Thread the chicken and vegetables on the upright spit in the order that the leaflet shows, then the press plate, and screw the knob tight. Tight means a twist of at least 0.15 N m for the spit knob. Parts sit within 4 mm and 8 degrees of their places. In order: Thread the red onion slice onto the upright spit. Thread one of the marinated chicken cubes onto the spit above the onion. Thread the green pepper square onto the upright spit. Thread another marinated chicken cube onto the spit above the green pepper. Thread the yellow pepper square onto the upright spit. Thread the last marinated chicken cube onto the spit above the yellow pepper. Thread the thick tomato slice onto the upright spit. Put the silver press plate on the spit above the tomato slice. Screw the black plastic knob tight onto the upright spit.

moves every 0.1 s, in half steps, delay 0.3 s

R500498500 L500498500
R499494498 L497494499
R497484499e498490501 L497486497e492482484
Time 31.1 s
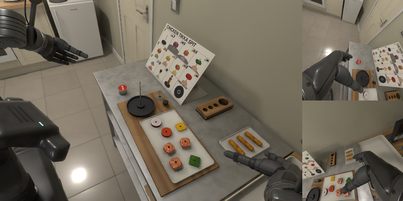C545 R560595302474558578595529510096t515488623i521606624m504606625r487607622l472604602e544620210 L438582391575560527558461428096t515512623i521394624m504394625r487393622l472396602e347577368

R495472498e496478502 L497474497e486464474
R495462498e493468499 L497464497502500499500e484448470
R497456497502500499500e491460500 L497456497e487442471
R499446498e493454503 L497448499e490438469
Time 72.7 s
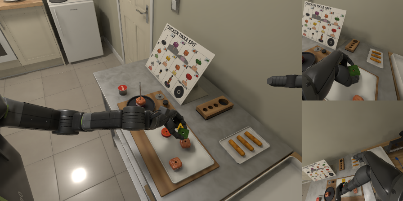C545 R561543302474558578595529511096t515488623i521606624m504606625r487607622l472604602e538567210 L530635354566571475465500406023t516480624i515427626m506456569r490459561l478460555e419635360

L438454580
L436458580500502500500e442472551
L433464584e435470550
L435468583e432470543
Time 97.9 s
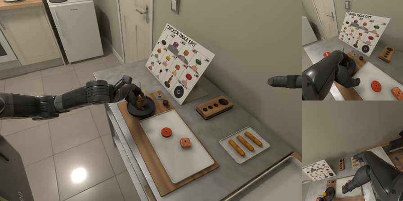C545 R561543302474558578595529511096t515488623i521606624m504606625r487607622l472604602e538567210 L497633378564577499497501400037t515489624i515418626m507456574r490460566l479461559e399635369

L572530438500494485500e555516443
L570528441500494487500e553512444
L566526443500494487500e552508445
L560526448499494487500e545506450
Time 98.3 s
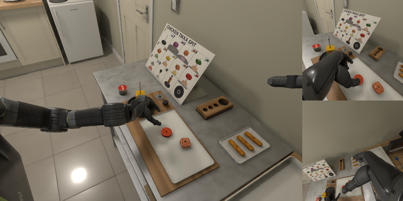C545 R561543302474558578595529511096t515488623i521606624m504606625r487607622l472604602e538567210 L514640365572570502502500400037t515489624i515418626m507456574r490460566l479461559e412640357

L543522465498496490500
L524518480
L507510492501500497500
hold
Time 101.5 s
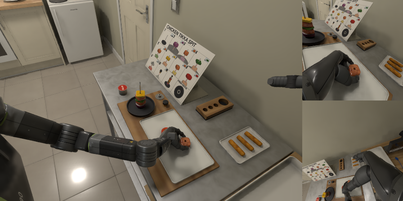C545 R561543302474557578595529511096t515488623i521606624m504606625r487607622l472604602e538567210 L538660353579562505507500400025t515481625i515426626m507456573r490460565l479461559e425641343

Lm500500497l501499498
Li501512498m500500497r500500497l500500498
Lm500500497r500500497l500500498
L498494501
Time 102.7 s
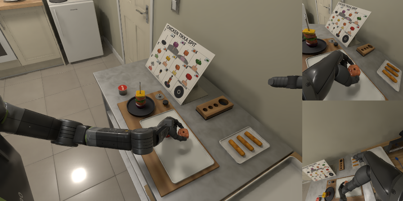C545 R561543302474557578595529511096t515488623i521606624m504606625r487607622l472604602e538567210 L532645360579562503504500400025t515481625i515428626m507455563r490459557l478459551e421639351

L435442570500508500500e442480560
L434442571501508497500e439476559
L432442571499508498500e437470560
L433442573500508500500e436464556
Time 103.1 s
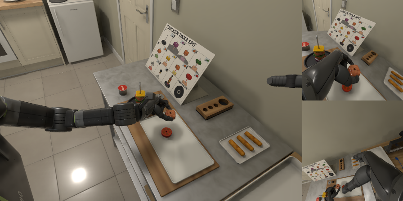C545 R561543302474557578595529511096t515488623i521606624m504606625r487607622l472604602e538567210 L516632377579562498498500400025t515481625i515428626m507455563r490457556l478458551e409636364

L434440572500508500500e437460554
L434444571500506500500e434458548
L434452571500506500500e429456542
L436464567500506500500e427458532
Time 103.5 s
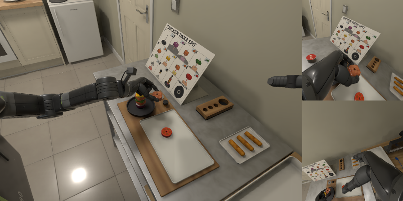C545 R561543302474557578595529511096t515488623i521606624m504606625r487607622l472604602e538567210 L502619392579561494492500400025t515481625i515428626m507455563r490457556l478458551e395629376

L445484557e434470520
L457502544e447482509
L476514524e467494500
L491512509
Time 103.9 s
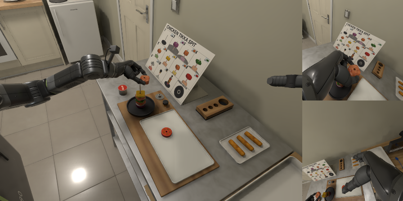C545 R561543302474558578595529511096t515488623i521606624m504606625r487607622l472604602e538567210 L491614404578561491489500401025t515481625i515428626m507455563r490457556l478458551e380621383

L498508501
hold
hold
hold
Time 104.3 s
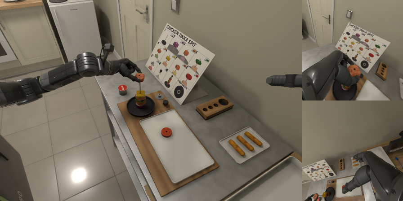C545 R561543302474558578595529511096t515488623i521606624m504606625r487607622l472604602e538567210 L488616407578562491489500401025t515481625i515428626m507455563r490457556l478458551e376620383

hold
hold
L498498496
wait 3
L498506501
L500514500
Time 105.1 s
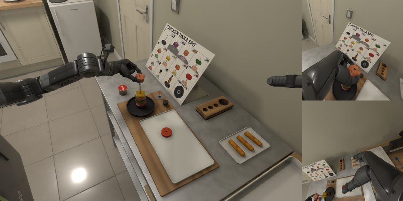C545 R561543302474558578595529511096t515488623i521606624m504606625r487607622l472604602e538567210 L488617407578562491489500401025t515481625i515428626m507455563r490457556l478458551e376620383

L499518498
L497520499
L497530499
L497542499
L497554499
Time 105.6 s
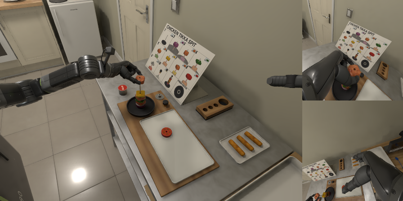C545 R561543302474558578595529511096t515488623i521606624m504606625r487607622l472604602e538567210 L488621407578562491489500401025t515481625i515428626m507455563r490457556l478458551e375622382

L497560499
L499548498e491514485
L499530498t500490498i501509498e494506492
L498512501t500497500i500503500
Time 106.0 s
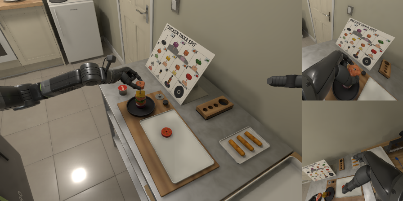C545 R561543302474558578595529511096t515488623i521606624m504606625r487607622l472604602e538567210 L488632407578562491489500401025t515481625i515428626m507455563r490457556l478458551e373626377

L497504499t500501500i500499500
Lt500501500i500499500
Lt500502500i500498500
Lt500502500i500498500
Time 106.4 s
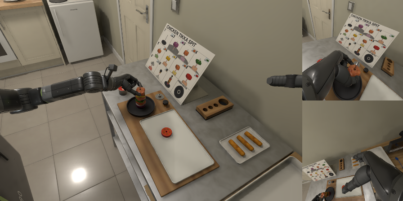C545 R561543302474558578595529511096t515488623i521606624m504606625r487607622l472604602e538567210 L489636407578561491489500401027t515482625i514426626m507455563r490457556l478458551e372627376

Lt500505500i500494500m500500502r500501501l500501501
Lt500506500i500492500m500501506r500501502
Li501494500r500502506l500501504
Lm500500506r500501504l501501504
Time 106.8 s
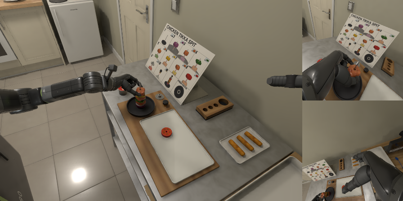C545 R561543302474558578595529511096t515488623i521606624m504606625r487607622l472604602e538567210 L488636407578562491489500401030t515484625i514424626m507455563r490457556l478458551e372627376

Lm500500506r500501507l501501506
hold
Lr500501504l500501504
Ll500500502
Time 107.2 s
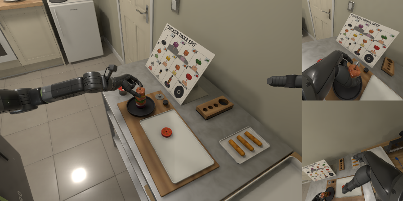C545 R561543302474558578595529511096t515488623i521606624m504606625r487607622l472604602e538567210 L488636407578562491489500401038t515489625i515417626m507456570r490459561l478460555e372627376

Lm500500501
L496496500
L483490501t500499500
L464484499t500500499
L442480485500502500500
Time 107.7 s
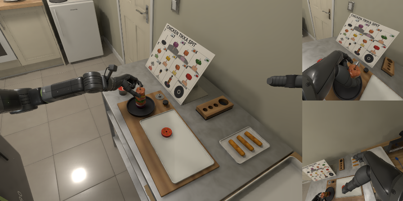C545 R561543302474558578595529511096t515488623i521606624m504606625r487607622l472604602e538567210 L488636407578562491489500401038t515490625i515417626m507456574r490460566l479461559e372627376

L429480465t500502500i500498500
L440494433501506502500e433478489
L468510411502510504500
L511522411502512504500
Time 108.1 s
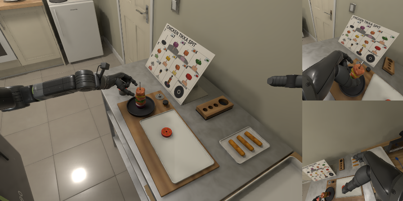C545 R561543302474558578595529511096t515488623i521606624m504606625r487607622l472604602e538567210 L478633404578562491489500401039t515490624i515417626m507456574r490460566l479461559e361622376

L550526417500514504500
L578530435501514506500
L591530449501514506500e593542492
L594528456503514505500
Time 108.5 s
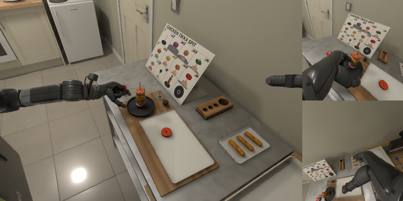C545 R560543302474558578595529511096t515488623i521606624m504606625r487607622l472604602e538567210 L480637384575564484479500402041t515491624i515415626m507456574r490460566l479461559e361627372

L594526461503514505500
L591526462501514506500
L583524466502514504500
L559522475501510502500
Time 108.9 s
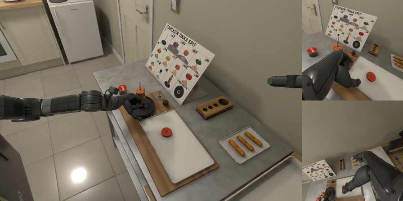C545 R561543302474558578595529511096t515488623i521606624m504606625r487607622l472604602e538567210 L498643376571567479471500404041t515491624i515415626m507456574r490460566l479461559e381635369

L533520485
L511512495500502500500
hold
hold
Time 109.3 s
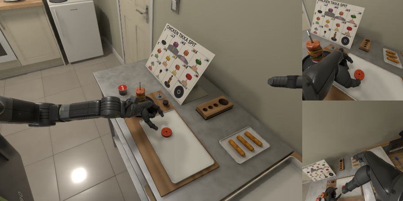C545 R561543302474558578595529510096t515488623i521606624m504606625r487607622l472604602e538567210 L512649370567569474464500407041t515491624i515415626m507456574r490460566l479461559e394638366

hold
hold
hold
hold
hold
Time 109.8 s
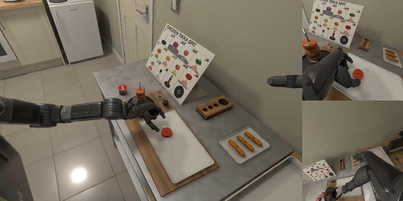C545 R561543302474557578595529511096t515488623i521606624m504606625r487607622l472604602e538567210 L512649370567569474464500407041t515491624i515415626m507456574r490460566l479461559e394638366

L496498502
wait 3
L509510496e511500499
L523524492
L530540488500498500500
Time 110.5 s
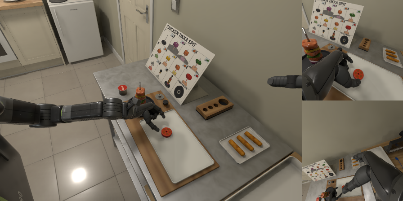C545 R561543302474557578595529511096t515488623i521606624m504606625r487607622l472604602e538567210 L512649370567569474464500407041t515491624i515415626m507456574r490460566l479461559e394638366

L530550488
L518544492
L505530496500500500500
L497514499
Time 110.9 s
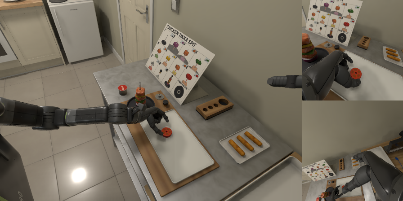C545 R561543302474558578595529511096t515488623i521606624m504606625r487607622l472604602e538567210 L518657368567569474464500407041t515491624i515415626m507456574r490460566l479461559e399640363

hold
L498498501
Lt500497500i500502500
Lt500492500i500507500
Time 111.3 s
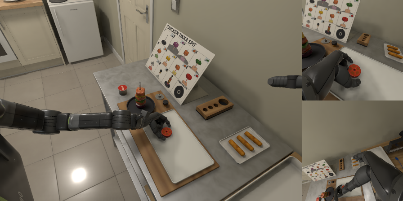C545 R561543302474558578595529511096t515488623i521606624m504606625r487607622l472604602e538567210 L519662367567569474464500407041t515491624i515415626m507456574r490460566l479461559e399641361

Lt500488500i500511500
Lt500489500i500511500
Lt500491500i500506500
Lt500499499i500504499
Lt500495498i501509498m500500497r500499498l500500498
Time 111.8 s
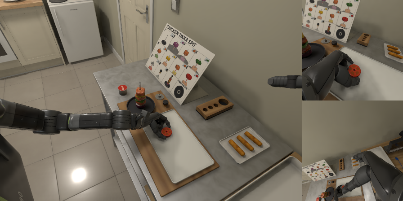C545 R561543302474557578595529511096t515488623i521606624m504606625r487607622l472604602e538567210 L519662367567570474464500407029t515483625i515423626m507456574r490460566l479461559e399641361

Lt500494498i501510498r500500497l501500497
Lt501490499i501509499m500500497
Lm500500497r500500497l501499497
Lm500500497r500500497
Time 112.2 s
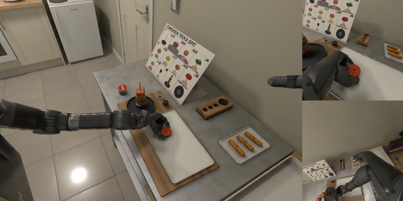C545 R561543302474557578595529511096t515488623i521606624m504606625r487607622l472604602e538567210 L519662367567570474464500407028t515484624i515425625m507456572r490460563l479461557e399641361

Lm500500497l500500498
Lm500500497r500500497l500500498
L497496499
L497484499i501510499m500500497r500499497l500499498
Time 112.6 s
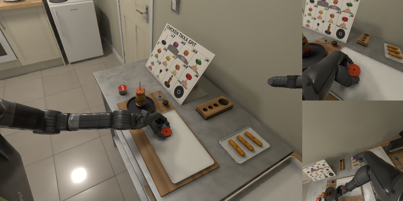C545 R561543302474557578595529511096t515488623i521606624m504606625r487607622l472604602e538567210 L519662367567570474464500407028t515483624i515425626m507456568r491460560l479460554e399641361

L496468502
L486444509m500500497l500499498e499484527
L474426516t500492499m500499498r499499499e491476537
L456420529
L442420542
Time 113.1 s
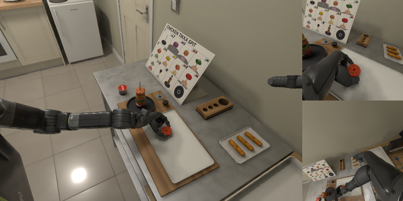C545 R561543302474557578595529511096t515488623i521606624m504606625r487607622l472604602e538567210 L519657367567570474464500407028t515483624i515425626m507456565r491459557l479459552e400639363

L434424548r500499499
L432426549
L433426551e446452549
L439426553e448446549
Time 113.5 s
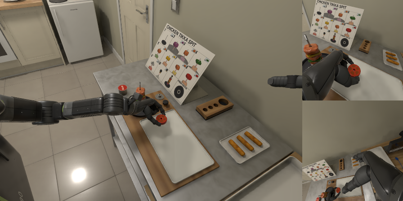C545 R561543302474558578595529511096t515488623i521606624m504606625r487607622l472604602e538567210 L508639376567569475464500407028t515483624i515425626m507455563r490458556l478459551e392633372

L447424562e455444545
L460428570e466446540
L477442579
L488458583
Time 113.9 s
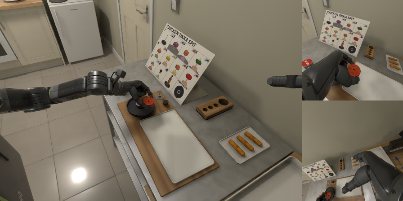C545 R561543302474557578595529511096t515488623i521606624m504606625r487607622l472604602e538567210 L496626386567569474464500407028t515483624i515425626m507455563r490458556l478459551e381622382

L484482569
L475502551
L479512525
L489512510
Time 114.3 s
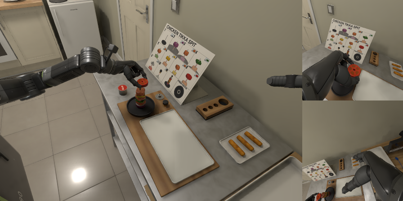C545 R561543302474558578595529511096t515488623i521606624m504606625r487607622l472604602e538567210 L492615402567570474464500407028t515483624i515425626m507455563r490458556l478459551e377614387

L496508500
hold
hold
hold
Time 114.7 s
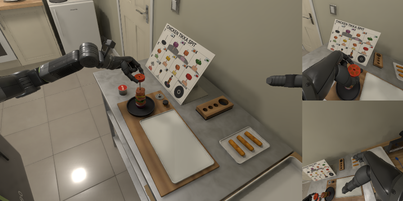C545 R560543302474558578595529511096t515488623i521606624m504606625r487607622l472604602e538567210 L488618408567569474464500407028t515483624i515425626m507455563r490458556l478459551e374614387

hold
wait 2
L498496496
hold
L499498498
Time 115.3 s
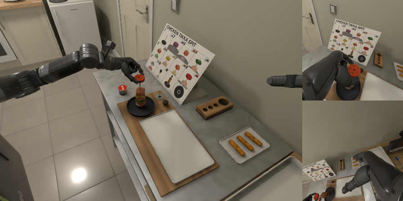C545 R561543302474558578595529511096t515488623i521606624m504606625r487607622l472604602e538567210 L488618407567569474464500407028t515483624i515425626m507455563r490458556l478459551e374614387

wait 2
L499504498
L499512498
L499516498
L497516499
